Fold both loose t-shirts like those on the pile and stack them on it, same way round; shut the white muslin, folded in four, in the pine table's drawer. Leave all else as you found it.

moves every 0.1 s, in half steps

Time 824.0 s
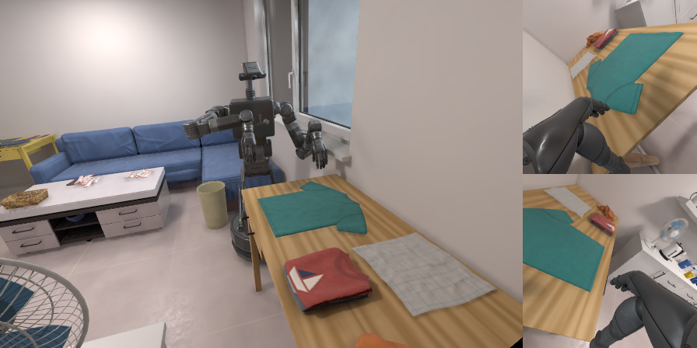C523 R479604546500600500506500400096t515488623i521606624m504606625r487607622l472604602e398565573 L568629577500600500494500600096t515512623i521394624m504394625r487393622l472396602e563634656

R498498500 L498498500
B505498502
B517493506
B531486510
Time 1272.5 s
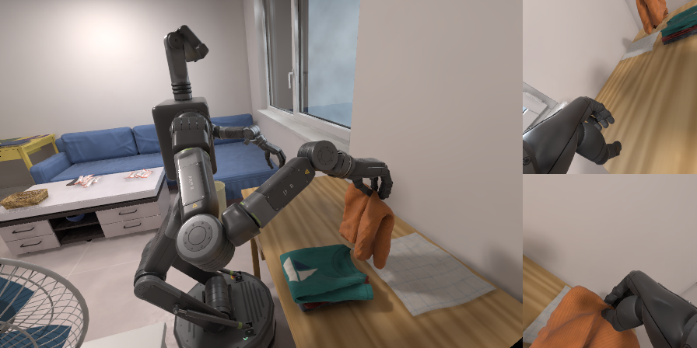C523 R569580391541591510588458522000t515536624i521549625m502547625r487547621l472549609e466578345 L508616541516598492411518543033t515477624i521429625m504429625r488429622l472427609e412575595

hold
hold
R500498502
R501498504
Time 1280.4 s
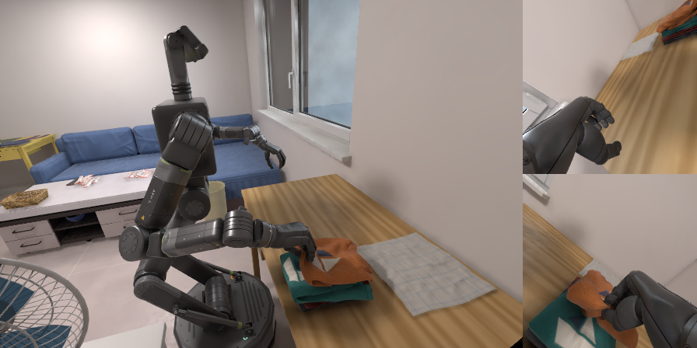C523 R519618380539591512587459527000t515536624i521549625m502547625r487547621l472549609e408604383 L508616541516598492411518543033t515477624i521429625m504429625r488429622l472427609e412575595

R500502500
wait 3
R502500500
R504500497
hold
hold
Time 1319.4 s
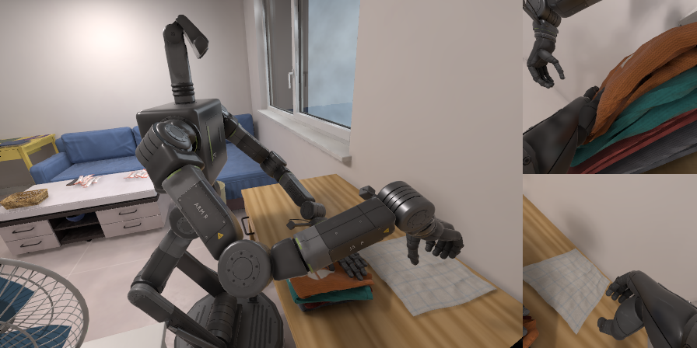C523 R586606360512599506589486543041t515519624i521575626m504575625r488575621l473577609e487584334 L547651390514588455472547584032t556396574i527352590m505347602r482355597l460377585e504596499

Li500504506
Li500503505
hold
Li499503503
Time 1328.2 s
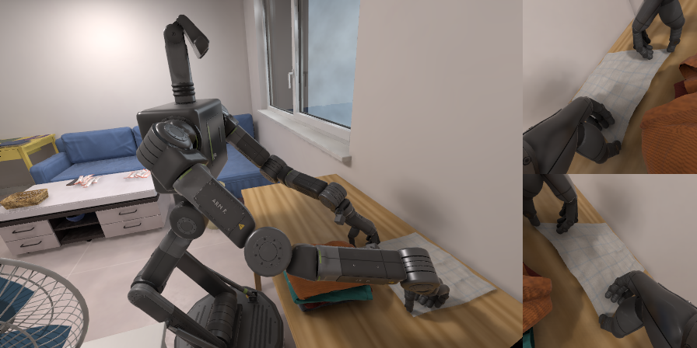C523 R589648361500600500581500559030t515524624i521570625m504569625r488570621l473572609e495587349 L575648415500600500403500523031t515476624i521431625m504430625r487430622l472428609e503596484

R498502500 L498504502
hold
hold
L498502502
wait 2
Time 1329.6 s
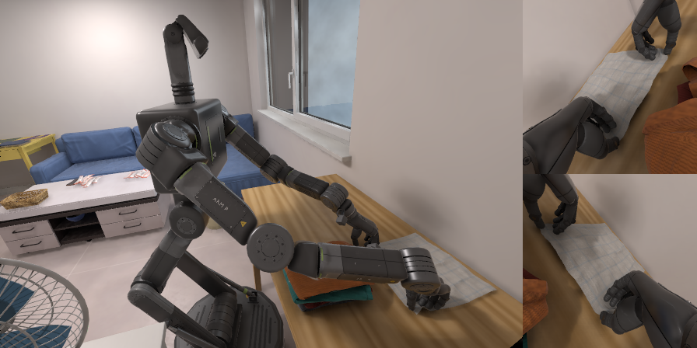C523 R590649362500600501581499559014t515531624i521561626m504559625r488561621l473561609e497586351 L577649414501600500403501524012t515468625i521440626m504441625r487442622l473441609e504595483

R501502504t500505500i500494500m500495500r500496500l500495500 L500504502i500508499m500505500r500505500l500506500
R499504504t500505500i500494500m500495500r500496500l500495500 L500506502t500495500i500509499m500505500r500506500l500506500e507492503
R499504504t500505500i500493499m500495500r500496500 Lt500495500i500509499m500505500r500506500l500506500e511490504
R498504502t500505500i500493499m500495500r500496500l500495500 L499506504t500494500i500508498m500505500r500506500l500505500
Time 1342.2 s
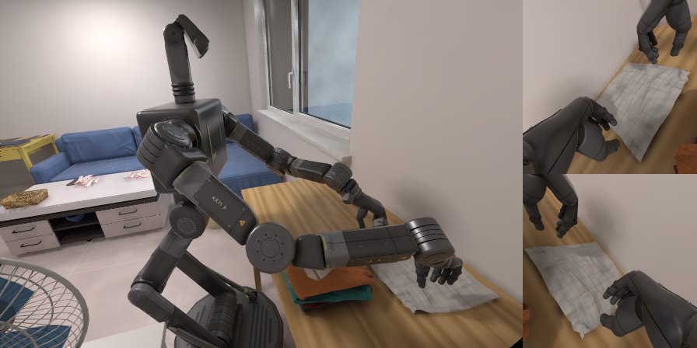C523 R594630363504600503580495559035t513521624i524572628m503571627r487571623l471572611e497583347 L581630415505600499402505520033t514478625i524430628m504430627r486428623l470428611e510589487

R494514499497492505500i498510498m501509498r501509499l501511499 L495514495501510504500t501510500i498488498m500489499l501490499
R494514499497492505500t501497500r500505499l501505499 L495516497501510504500i498496499m500497499l501495499
R494516499496492503500t501500500i499501499 L497518496501510504500
R494518499496494503500 L497520496501508504500
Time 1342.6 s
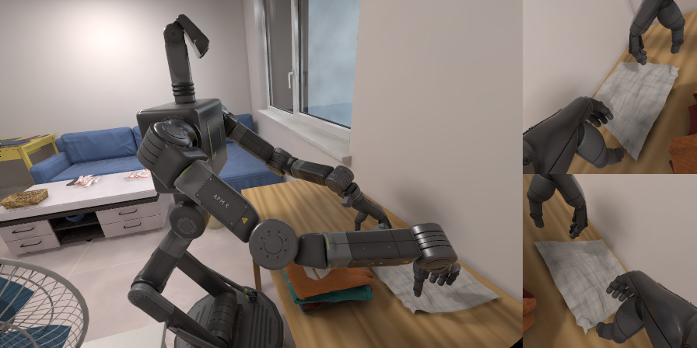C523 R593634363501600501577498564054t514511624i522582626m504580625r487581622l472582609e499582348 L581634414502600499404502527054t514488625i521419626m504420625r488419621l472418609e510589486

R496522501498496502500l500501500 L497520496500506502500t501499500i500501500
R496522501498496502500t500501500 L498524498500504502500
R496524501i499499500 L498526500
R498524502 L498526500500502500500
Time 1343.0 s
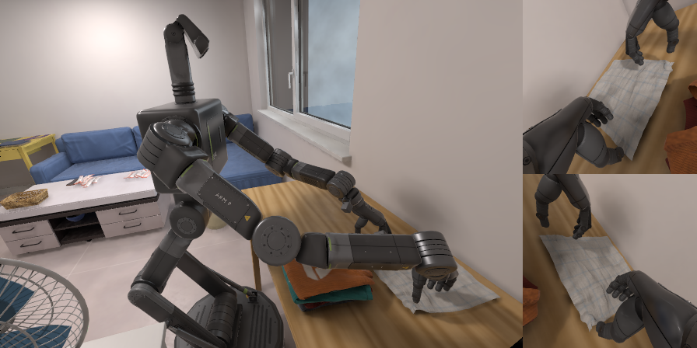C523 R593639362500600500575500566053t515512624i522581626m504580625r487581622l472583609e500581350 L581639413500600500405500530052t515487625i521420626m504420625r488419621l472417609e509590485

R498528502t500501500 L498528500
R498524502 L498526502
R498522500 L496524503
R498516502 L496518503
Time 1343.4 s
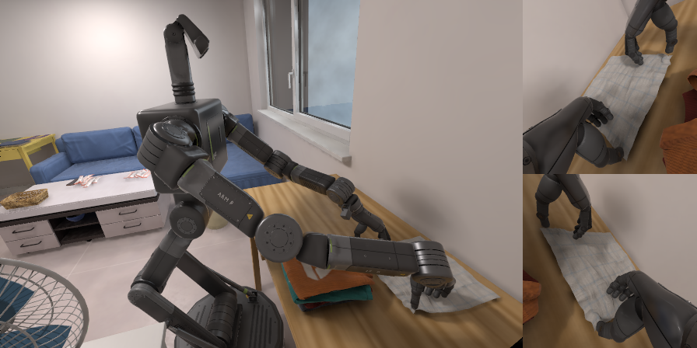C523 R593645362500600500575500566052t515513624i521580626m504580625r487581622l472583609e502581353 L581645413500600500405500531052t515487625i521420626m504420625r488419621l472417609e508591483

R498514502 L498514502
R496512503 L500512502
R496510503 L498510500
R498506502 L498506500e504496499
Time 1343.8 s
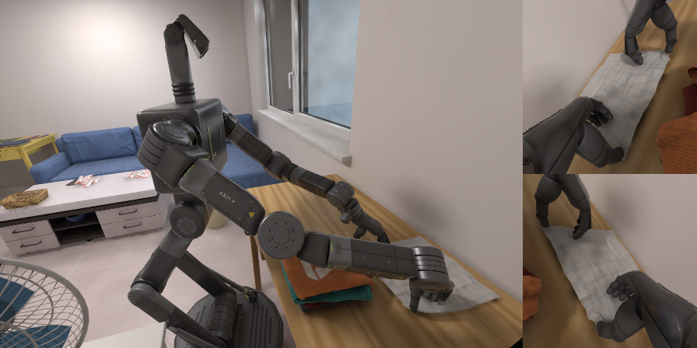C523 R593648362500600500575500566052t515513624i521580626m504580625r487581622l472583609e502581354 L581648413500600500405500531052t515487625i521420626m504420625r488419621l472417609e507592482

R498504502 L498504502e509492503
Le509492503
R496500503
L498500502
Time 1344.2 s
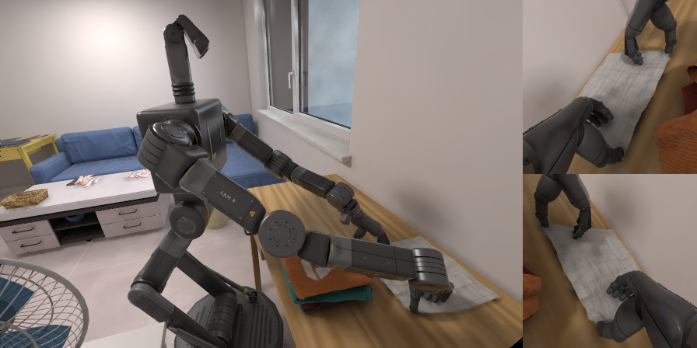C523 R593649362500600500575500566052t515513624i521580626m504580625r487581622l472583609e503581355 L581649413500600500405500530052t516487625i521420626m504420625r488419621l472417609e508590483

Ri500500499 Lt499500500
hold
Rt500502500i500497499m500498500r500498500l500498500 Lt499498500i500503500m500502500r500502500l500502500
R498500502t500508500i500492500m500492500r500492500l500492500 L500502502t500492500i500508500m500508500r500508500l500508500
R501500504t500512500i500489500m500488500r500488500l500488500 L502502502t500488500i500513500m500512500r500512500l500512500
R501500506t500512500i500489500m500488500r500488500l500488500 L502502500t500488500i500513500m500512500r500512500l500512500
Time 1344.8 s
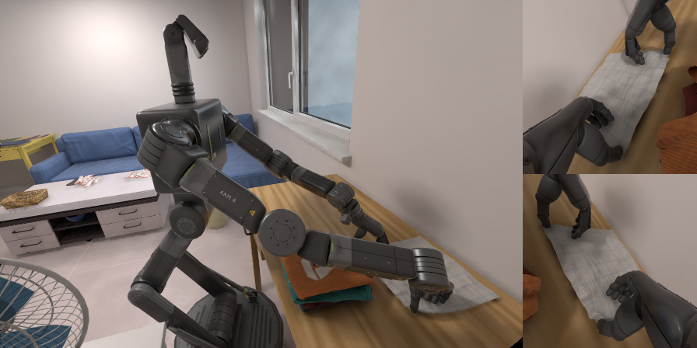C523 R593649363500600500575500566040t514518624i521573625m504574625r487574622l472576609e504580355 L581649413500600500405501531042t515482625i521425626m504427625r488426621l472425609e509590483

R503502506t501511500i500490500m500489500r500489500l500489500 L504504499t500489500m500511500r500511500l501510500e508492497
R503502504t501509500i500497500m500495500r500495500l500495500 L504504501i500508499m500505500r500505500e510488498
R501502504t501504500i500497501m500495500r500496500l500496500 L505504503m500504500r500504500e510488498
R501502504t500505500i500498501 L504504501t500498499m500501500r500502500l500502500e508488497
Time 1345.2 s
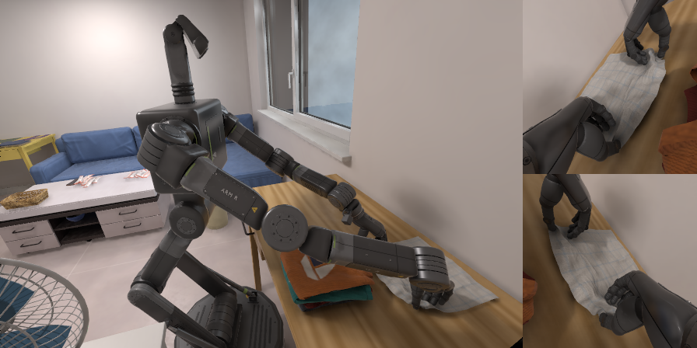C523 R594649363500600500575500566023t515527625i521565625m504565625r487565622l472566609e505579357 L582649412500600500405500531023t515474625i521436625m504436625r488436621l473434609e510588482

R503502506t501505499i500498500r500495500l500495500 L504504501t501488497i499506499m500503499r500506500l500506500e508490497
R503502506t502517495i500492497m500495498r500494500l500495500 L504504501t502478493i499511497m500505498r500506500e508490497
R503502506t502522492i500489496m500493497r500494500l500495500 L504502501t502478493i499511497m500505498e508490497
R503502506t501515496i500493498m500495499 L504502501t501489497i500507498m500504499r500503500l500503500e508490497
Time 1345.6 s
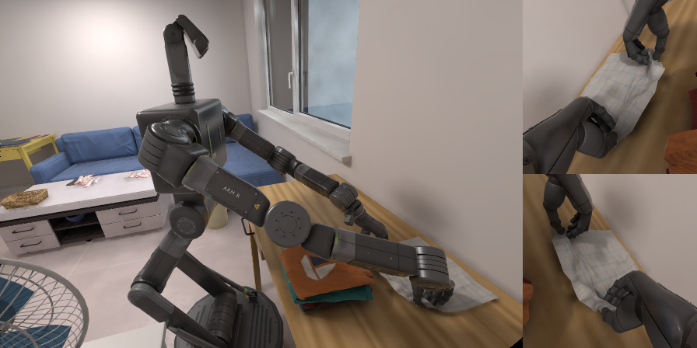C523 R595649364500600500575500566003t516541621i521558624m504559624r487559622l472561609e507577359 L583649412500600500405500531001t516458620i521443624m504441624r488442622l473440609e512586482

R501498504t500503499i500498499m500499500 L502500502t500499500i500503499m500501500r500502500e508490497
R501498504t500499501i500500501l500499500 L502500502t500502502i500501500m500500501r500502500l500502500e507488495
R501498506t500497501i500500501m500500501r500498500l500498500 L504500499t500504502r500502500l500502500e507488495
R501498506t499496502i500501501m500501501 Lt500505502i500500501
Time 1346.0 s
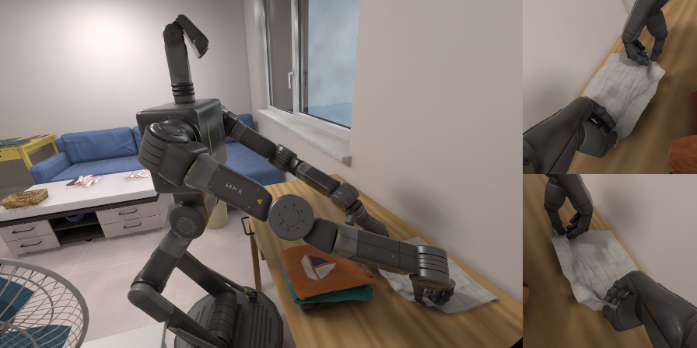C523 R596649365500600500575500566002t516540622i521557624m504558624r487557622l472559609e508575360 L584649412501600500405501531002t516460622i521444624m504442624r488444622l473442609e513583481

Rt499496502m500500501l500498500 Lt500504502m500500501r500502500l500502500
Rr500499500 Lt500504501i500499501
Rt500497501i500502501r500499500l500498500 Lr500502500l500502500
Lt500502501m500500501r500502500
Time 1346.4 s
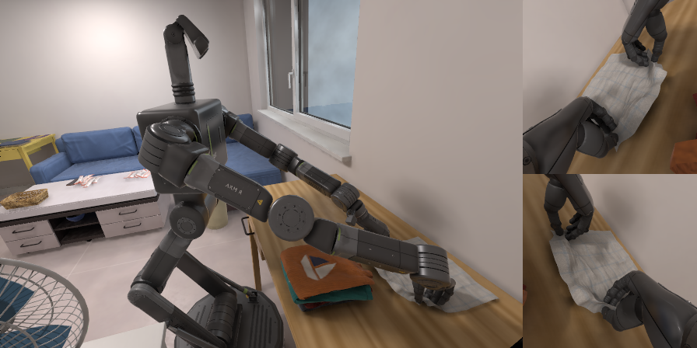C523 R596649365500600500575500566004t516538623i521558624m504558624r487555622l472557609e508575360 L584649412501600500405501530005t516464623i521445624m504443625r488446622l472444609e514583481

Rt499496501r500499500 Lt500502501
hold
Ri500502501 Ll500501500
hold
Rt500505499i500498500m500498500 Lt500494498i500503499m500502499
Rt502515495i500493498m500495499 Lt501484494i500508497m500505498
Rt503525489i499487495m500493497r500499500 Lt503474489i499514495m500507497
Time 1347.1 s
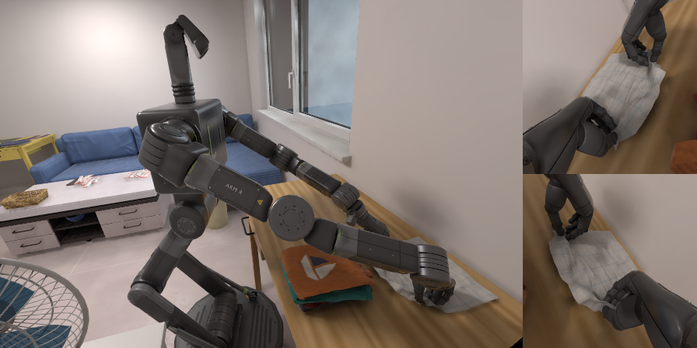C523 R596649365500600500575500566000t516540622i521556624m504556625r487554622l472556609e508575360 L584649412501600500405501530000t515459622i521446624m504446624r488448622l472446609e514583481

Rt503524489i499487495m500492497r500498500l500499500 Lt503476489i499513495
Rt503524489l500498500 Lm501505498r500501500l500501500
Ri500487495 Lt503477489i499515494m501506498r500502500
Rt504524488i500485494m501491496r501498500l500498500 Ll500502500
Rt504524488r501497500 Lm500507497r500502500
Lt504476489i499516494r500502500l500502500
Rr500498499 Li499516493m500507497
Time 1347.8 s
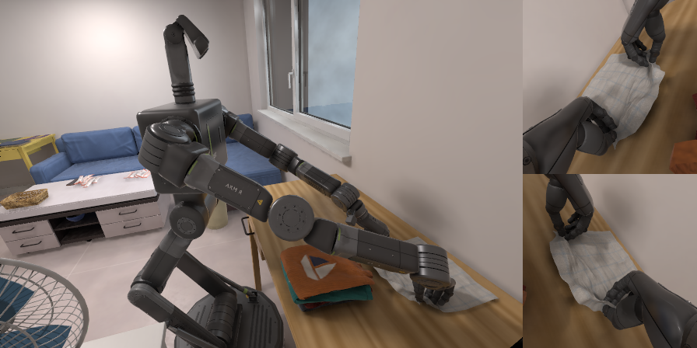C523 R596649365500600500575500566000t515542622i520556625m504556625r488552622l472553609e508575360 L584649412501600500405501531000t515457622i520446625m504447624r488451622l472449609e514583481

hold
Lt504476488i499517493m501508497r500501500l501501500
hold
Lt504476488
Lt505475488r500501500l500501500
Lm501508497
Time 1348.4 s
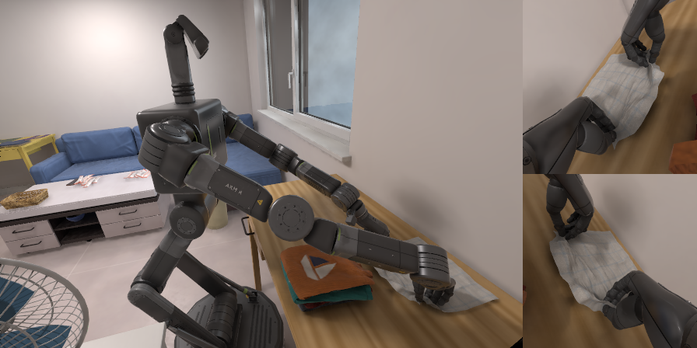C523 R596649365500600500575500566000t515542622i520556625m504556625r487551622l472553609e508575360 L584649411501600500405501531000t514457623i517446625m504448625r488452622l473450609e514583481

R496496499 L499498504
R496492499 L499494504i503518492m501508496e507490503
R498486500t503524488 L499488504t504474487e509486507
R498480502500500498500 L498482502e509486507
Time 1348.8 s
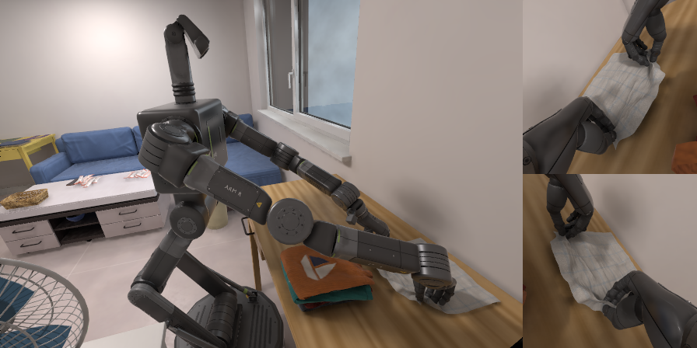C523 R596648365500600500575500566000t516542622i520556625m504556625r487551622l472553609e507576359 L585648412500600500405500530000t514457623i516446625m504448625r488453622l472451609e515582482

R496478503 L496480503500498498500e507490507
R494478501502502498500 L496478503
R494478503 L498478502
R496478503 L500478500
